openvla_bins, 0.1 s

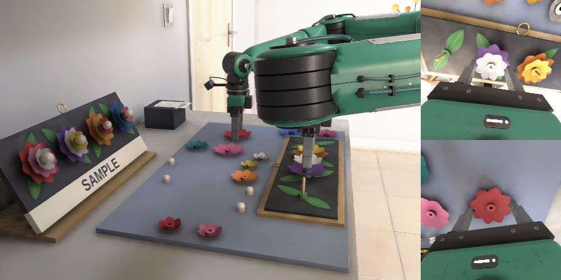R 84 -27 1269, 2 95 31, 20 -31 93, 81. L 224 38 931, 2 95 32, 29 -31 90, 62. Base. Camera 418, -2 -95 -33

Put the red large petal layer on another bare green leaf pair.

128 128 128 128 128 128 179 128 130 129 128 128 128 136 128 128 128
